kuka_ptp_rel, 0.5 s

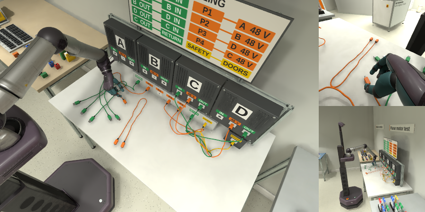R joints -13 81 1 57 143 -82 19, 582 -28 873, 25 -52 -82, -90 -43 0, 15, tips 15 26 125, 15 68 125, 7 43 74, -10 40 66, -22 39 59. Torso joints 825. Base. Camera 145 -603 1760, 47 32 -83, 60 -80 3

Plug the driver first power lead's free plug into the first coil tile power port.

PTP_REL {A1 4.83, A2 6.15, A3 9.26, A4 -9.39, A5 -2.94, A6 -8.29, A7 6.92}
